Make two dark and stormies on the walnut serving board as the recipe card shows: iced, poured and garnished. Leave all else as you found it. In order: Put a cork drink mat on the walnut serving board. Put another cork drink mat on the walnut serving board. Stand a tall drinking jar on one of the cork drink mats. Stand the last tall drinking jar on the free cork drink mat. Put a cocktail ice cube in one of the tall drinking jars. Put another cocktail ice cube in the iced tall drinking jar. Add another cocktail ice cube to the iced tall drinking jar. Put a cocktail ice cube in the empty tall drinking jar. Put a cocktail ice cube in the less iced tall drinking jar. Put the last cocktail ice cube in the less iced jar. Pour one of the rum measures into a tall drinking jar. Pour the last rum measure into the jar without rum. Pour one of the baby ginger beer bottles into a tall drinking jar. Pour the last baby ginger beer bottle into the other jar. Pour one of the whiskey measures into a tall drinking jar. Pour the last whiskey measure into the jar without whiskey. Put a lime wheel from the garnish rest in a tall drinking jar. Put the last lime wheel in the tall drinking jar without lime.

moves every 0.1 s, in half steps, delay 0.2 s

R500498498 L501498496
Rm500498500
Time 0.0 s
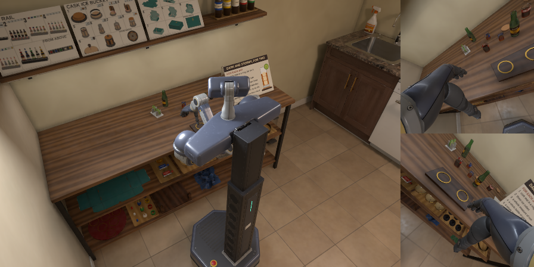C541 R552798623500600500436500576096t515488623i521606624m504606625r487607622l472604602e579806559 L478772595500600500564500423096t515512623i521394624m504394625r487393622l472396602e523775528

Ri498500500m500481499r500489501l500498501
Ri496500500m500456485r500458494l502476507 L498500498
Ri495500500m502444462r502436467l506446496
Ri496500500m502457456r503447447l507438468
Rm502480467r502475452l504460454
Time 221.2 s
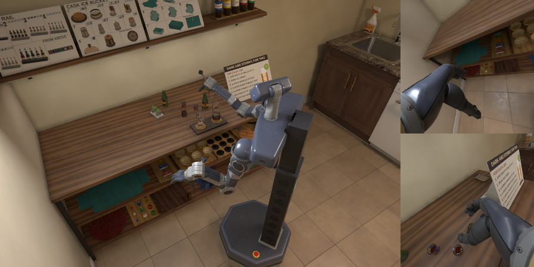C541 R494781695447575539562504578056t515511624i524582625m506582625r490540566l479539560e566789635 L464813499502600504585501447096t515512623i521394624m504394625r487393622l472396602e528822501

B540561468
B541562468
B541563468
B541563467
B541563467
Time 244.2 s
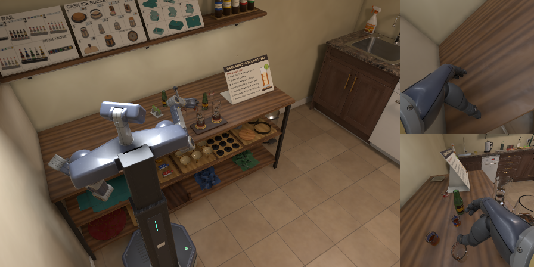C541 R473797672497572569599493511062t514508624i524586625m506585625r490540566l478540559e468805570 L297813525503600502545501411096t515512623i521394624m504394625r487393622l472396602e350822494

R555498512520530504500
R560502505520528504500
R561508501518526504500
R549512502514522503500
R531514507510516500500
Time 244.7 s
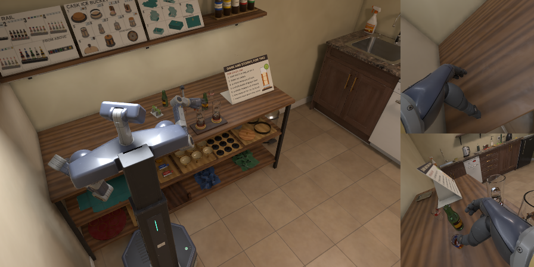C541 R488797676515560579599498483062t514508624i524586625m506585625r490540566l478540559e467803572 L297813525503600502545501411096t515512623i521394624m504394625r487393622l472396602e350822494

R515508505506508499500
hold
hold
hold
R502506509e505490507
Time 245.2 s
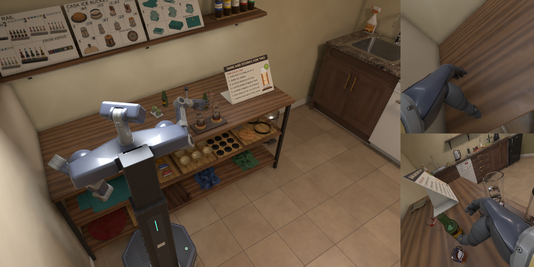C541 R494800678522555581596500474062t514508624i524586625m506585625r490540566l478540559e467803572 L297813525503600502545501411096t515512623i521394624m504394625r487393622l472396602e350822494

R505514522e505484515
R508518530
R507524534
R509524535
R511524535
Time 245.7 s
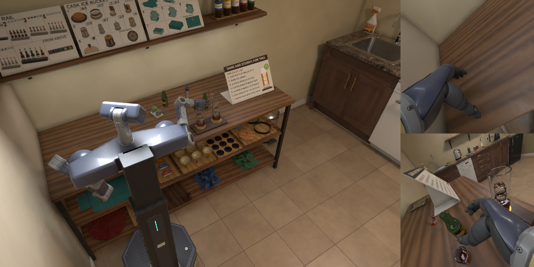C541 R495803683522555581596500474062t514508624i524586625m506585625r490540566l478540559e467800575 L298813525503600502545501411096t515512623i521394624m504394625r487393622l472396602e350822494

R511522535
R510518531
R507514522
R503508515
R501504504
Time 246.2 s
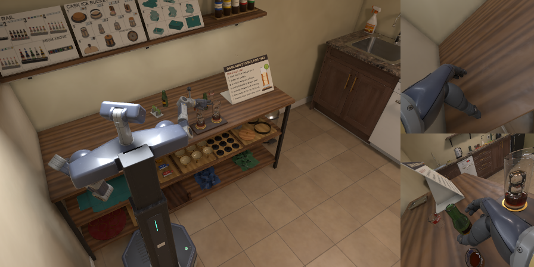C541 R498810693522555581596500474062t514508624i524586625m506585625r490540566l478540559e465793581 L298813525503600502545501411096t515512623i521394624m504394625r487393622l472396602e350822494

R500498500
hold
Rt501505500i500495500m500496500
Ri500494500m500495500
Rt500505500m500495500
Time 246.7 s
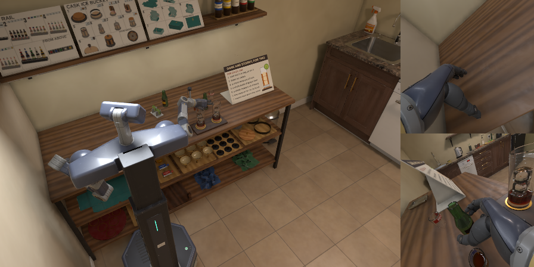C541 R499811695522555581597500474062t514508624i524586625m506585625r490540566l478540559e465791583 L298813524503600502545501411096t515512623i521394624m504394625r487393622l472396602e350822494

Rt500504500i500495500m500495500
Rt500504500i500495500m500495500
Rt500504500i500495500m500495500
Rt500504500i500495500m500495500
Rt500504500i500495500m500495500
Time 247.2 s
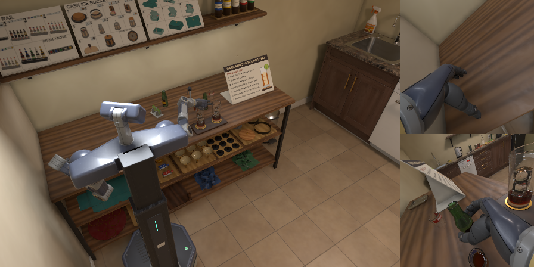C541 R499811695522555581597500474047t515515624i524577625m506577625r490540566l478540559e465791583 L298813525503600502545501411096t515512623i521394624m504394625r487393622l472396602e350822494

Rt500504500m500499500
Rt500506499i500498500m500497499
Rt501518496i499493498m500492497r500500497l501500498
Rt502529492i498487497m499486495
Rt503530491i498485496m499485495r500500497l501501497
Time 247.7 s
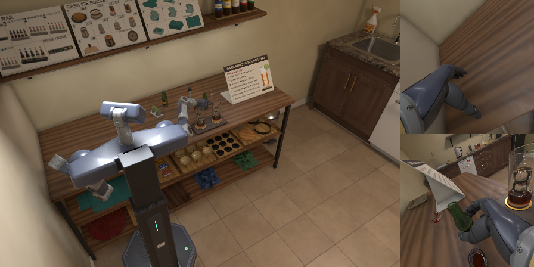C541 R499811695522555581597500474041t515518624i524574625m506575626r490540566l478540559e465791583 L298813525503600502545501411096t515512623i521394624m504394625r487393622l472396602e350822494

Rt503531491i498484496m499483495r500500497
Rt503530491r500500497l501500498
Rr500500497l500500498
Rm500484495r500500497l500500498
R499494496
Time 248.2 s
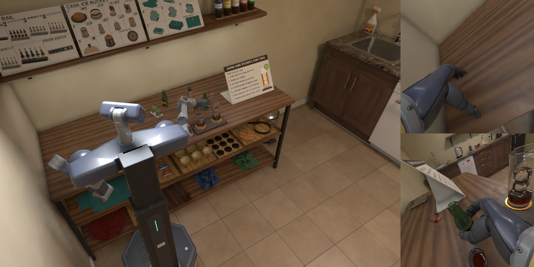C541 R499811695522555581597500474038t515520624i523573625m506573625r490540561l479540555e465791583 L298813525503600502545501411096t515512623i521394624m504394625r487393622l472396602e350822494

R499482496r500501497l500501498
R500462498
R502438498502496500500
R507420495500488500500r500501499l500501498
R520408494500478500500
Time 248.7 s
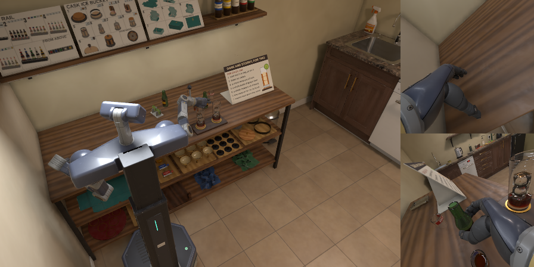C541 R499807695522555581597500474038t515520624i523573625m506573625r490541558l478541552e465790584 L298813525503600502545501411096t515512623i521394624m504394625r487393622l472396602e350822494

R530406492500470500500
R540418484498466500500r499501499e551498481
R546434477498464500500
R550450470498462500500
R551464464500462500500
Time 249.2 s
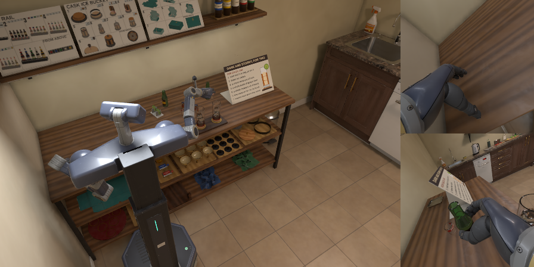C541 R506785693501556583600500499038t515520624i523573625m506573625r490542556l478542551e474790581 L298813525503600502545501411096t515512623i521394624m504394625r487393622l472396602e350822494

R552478458500464500500
R555490453498466500500
R560498452498468500500
R562504452500470500500e545498461
R564508453500470500500
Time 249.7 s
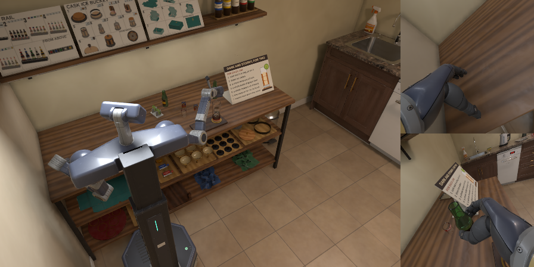C541 R519779683474557578595500532038t515520624i523573625m506573625r489542556l478542551e487792571 L298813525503600502545501411096t515512623i521394624m504394625r487393622l472396602e350822494

R565510455500472500500
R564512461500474500500
R565514465498474500500
R562510471498474500500
R551506474500476498500
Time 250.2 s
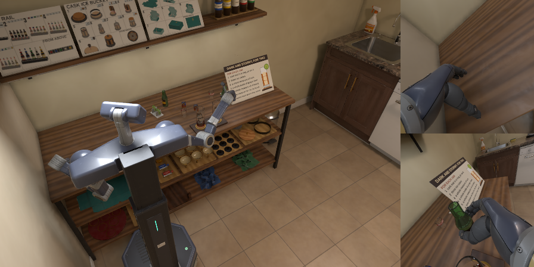C541 R537782672455558568583501555038t515520624i523573625m506573625r489542556l478542551e498789563 L298813525503600502545501411096t515512623i521394624m504394625r487393622l472396602e350822494

R523504478500480498500
R502502482500484500500
R494500489500492500500
hold
hold
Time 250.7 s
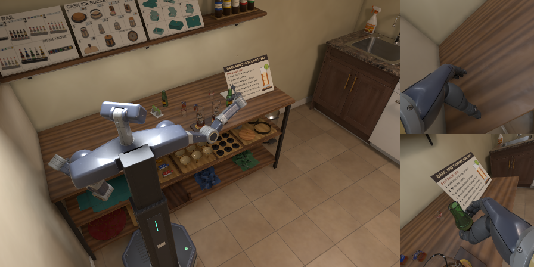C541 R545785666443558558571501570038t515520624i523573625m506573625r489542556l478542551e504779564 L298813525503600502545501411096t515512623i521394624m504394625r487393622l472396602e350822494

hold
R497496495503500495500
R495496495506500489500
R492496492510500482500
R490494492515498477500
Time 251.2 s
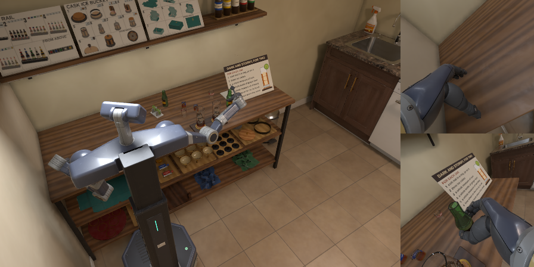C541 R544785666444559559571498570038t515520624i523573625m506573625r489542556l478542551e503780563 L298813525503600502545501411096t515512623i521394624m504394625r487393622l472396602e350822494

R490494492518498473500
R490494490519500469500
R490496490519500467500e482544478
R488494491521500468500e482538480
R488494491521498470500
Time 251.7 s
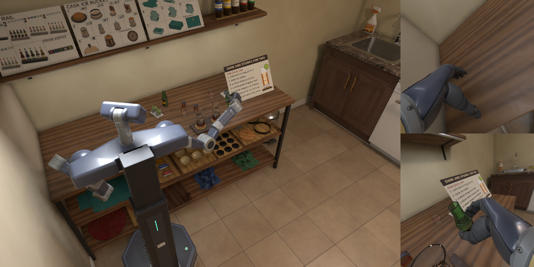C541 R542785665459562567567470568038t515520624i523573625m506573625r489542556l478542551e499791559 L298813525503600502545501411096t515512623i521394624m504394625r487393622l472396602e350822494

R488494491519498467500
R488494491519500467500
R488492491519500467500
R490492492519500467500
R492492492519500467500
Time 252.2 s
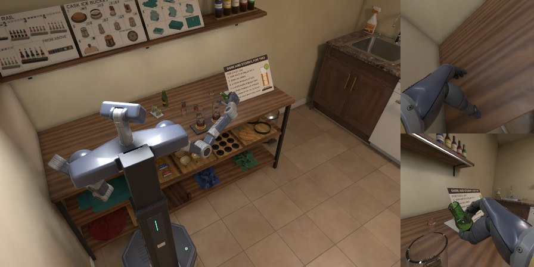C541 R540784664478558578553440560038t515520624i523573625m506573625r489542556l478542551e493801555 L298813525503600502545501411096t515512623i521394624m504394625r487393622l472396602e350822494

R490492492519500469500
R490492492519500467500t501531491i499484497r500501500
R492492492519500467500
R493492494519500467500
R491492494517498471500
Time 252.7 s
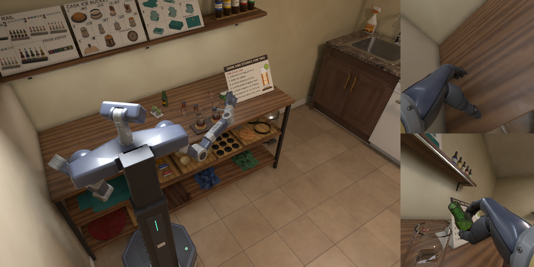C541 R538782662495548588531417547038t515520624i523573625m506573625r490543556l478542551e487807553 L298813525503600502545501411096t515512623i521394624m504394625r487393622l472396602e350822494

R493492492516500475500
R495494495513500478500
R497494495510500484500
R497490497507498487500
R498494498506500489500
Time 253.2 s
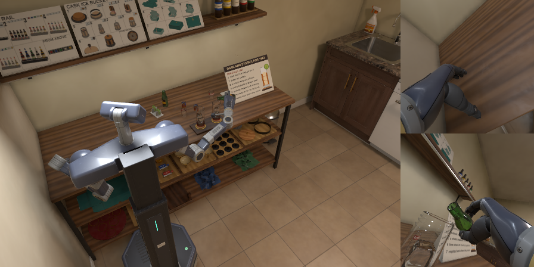C541 R537780662504535593509407535038t514519624i524572625m506573625r490543556l478542551e482809555 L298813525503600502545501411096t515512623i521394624m504394625r487393622l472396602e350822494

R498494498506500489500
R499494496506500491500t504534490i498483496m500482495
R499492496504500491500
R498494498504500491500
R500494498506500491500
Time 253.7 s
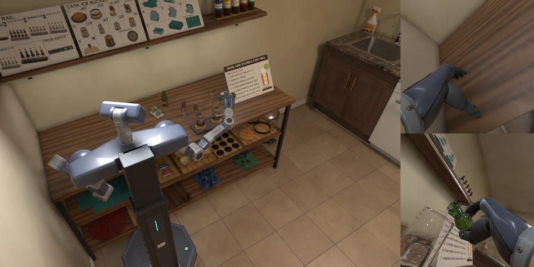C541 R537779662508530595500405530038t514519624i523572625m506573625r490543556l478542551e481808556 L298813525503600502545501411096t515512623i521394624m504394625r487393622l472396602e350822494

R500494498506500491500
R500492498506500491500
R499492496506498491500
R499494496506500491500
R501494496504500491500
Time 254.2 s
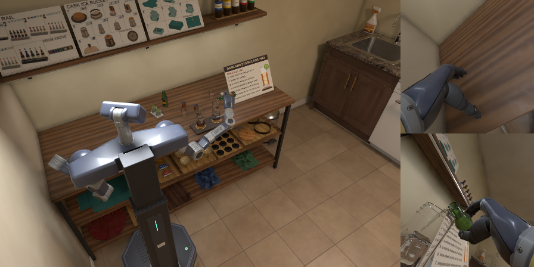C541 R538778662510524597492404525038t515519625i523572625m507572626r490543556l478542551e482807558 L298813525503600502545501411096t515512623i521394624m504394625r487393622l472396602e350822494

R498494498504500491500
R501492496506500493500
R498492498506500493500
R498492498506500491500e508496500
R497494495506500491500e508498500
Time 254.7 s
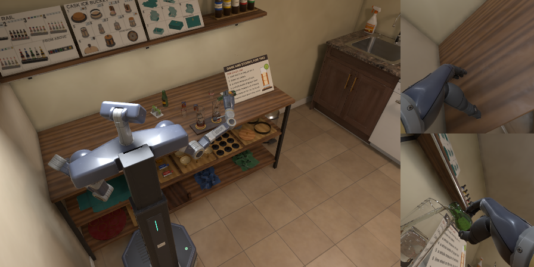C541 R538777662511519597484403521038t515519625i523572625m507572626r490543556l478542551e482806559 L298813525503600502545501411096t515512623i521394624m504394625r487393622l472396602e350822494

R499494496504500491500
R497492495504500491500
R497492495506500491500
R497492495506500491500
R497492497506500491500
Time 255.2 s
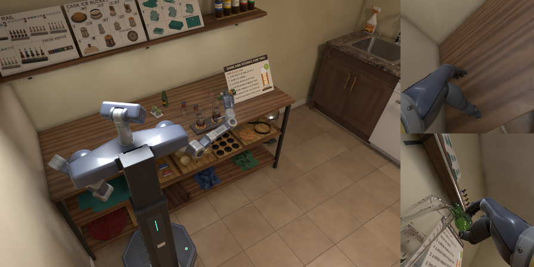C541 R538776662513514598476404516038t515519625i523572625m507572626r490543556l478542551e483805559 L298813525503600502545501411096t515512623i521394624m504394625r487393622l472396602e350822494

R497492495506500491500
R497492495504500491500
R497492495504500491500
R497492495506500491500
R495492495506500489500
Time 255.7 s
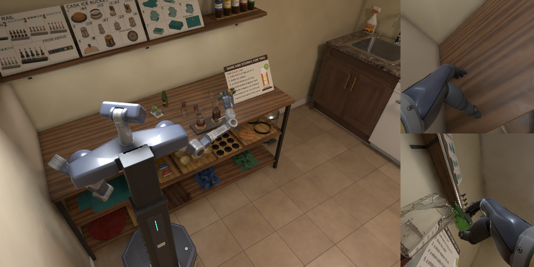C541 R537774662514508599468406512038t515519625i523572625m507572626r490543556l478542551e484804560 L298813525503600502545501411096t515512623i521394624m504394625r487393622l472396602e350822494

R495492495506500489500
R493492494507500487500t503535489i499482495m499482493
R493490494509500486500
R493488492509500486500
R493490492509498486500
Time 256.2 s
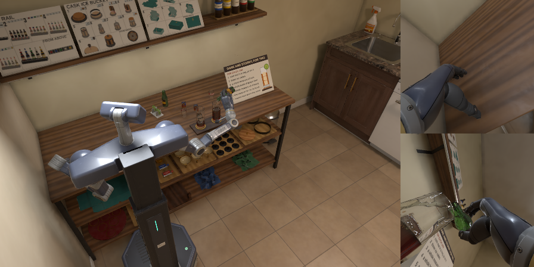C541 R536773661514500599458410506038t515519625i524572625m507572626r490543556l478542551e484803561 L298813525503600502545501411096t515512623i521394624m504394625r487393622l472396602e350822494

R493492492507498485500
R493492494507500487500
hold
R497496497
hold
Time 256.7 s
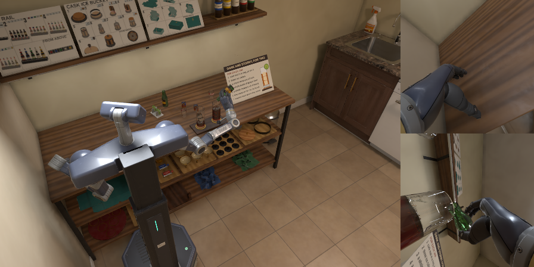C541 R534771660513491599447415500038t515519625i525571625m507572626r490543556l478542551e486801563 L298813525503600502545501411096t515512623i521394624m504394625r487393622l472396602e350822494

hold
hold
hold
hold
R502498498497500505500
